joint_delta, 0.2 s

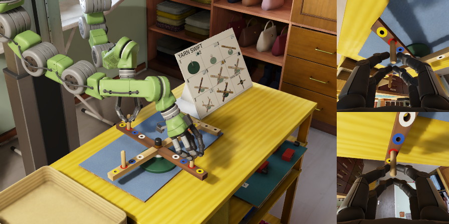R joints -14 48 19 36 157 80 67, 805 -16 132, 56 14 -82, -25 97 0, 9, tips 18 -11 146, 18 14 146, -18 5 145, -18 -5 145. L joints -22 -28 79 71 52 -123 -67, 483 -13 130, 30 -30 -91, 71 70 0, 14, tips 18 15 147, 18 -14 147, -18 -8 147, -18 6 147. Torso joints 707. Base. Camera 1481 -918 987, -56 64 -53, 75 67 1

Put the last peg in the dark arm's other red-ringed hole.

R500500500500500500500491t500525484i500463477m500466475r500534475 L500500500500500500500486t500479489i500529484m500526482r500472481 B500500500
